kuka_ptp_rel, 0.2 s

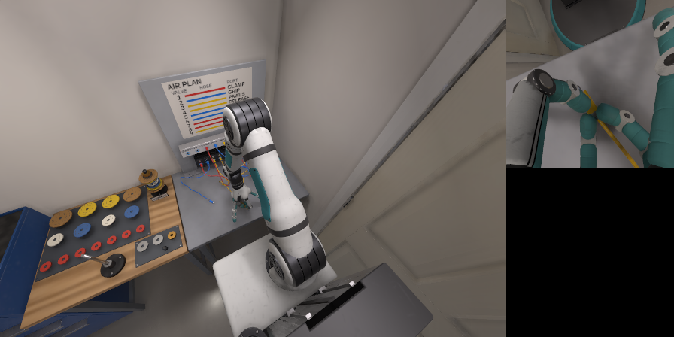R joints -1 43 117 -6 43 -5, 411 -11 41, -38 -8 -92, 90 19 -39, 12, tips 0 -12 130, 94 -31 143, 10 10 132, -10 11 132, -93 -30 143. Torso joints 798. Base. Camera 11 152 880, 57 -29 -77, -45 -89 0

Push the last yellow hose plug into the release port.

PTP_REL {A1 0.03, A2 -1.68, A3 0.52, A4 0.11, A5 1.16, A6 -0.19}
GRIP(8.6)
